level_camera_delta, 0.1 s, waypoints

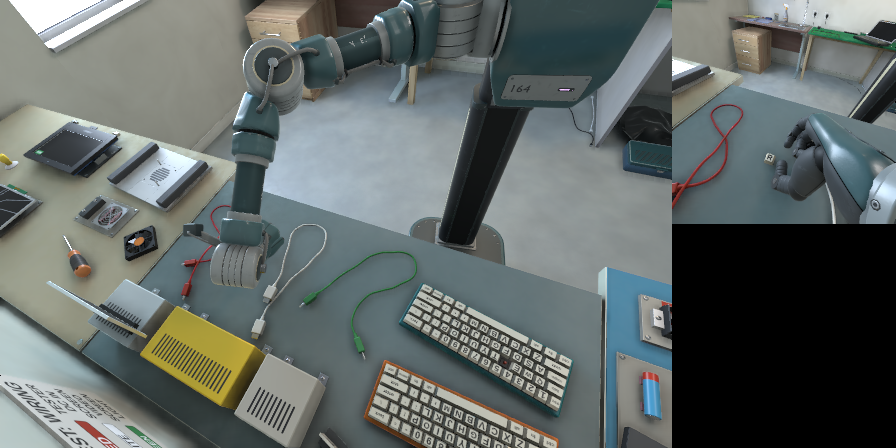R -268 601 391, -44 87 21, 43 0 90, 10, tips 17 29 106, 17 65 108, 6 43 75, -10 40 66, -21 39 59. Base. Camera 629, -10 80 59, 99 12 0

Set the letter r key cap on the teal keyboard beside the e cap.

R478522510501499502501t500500500i500501500m500500500r501500500l500500500 B500499500
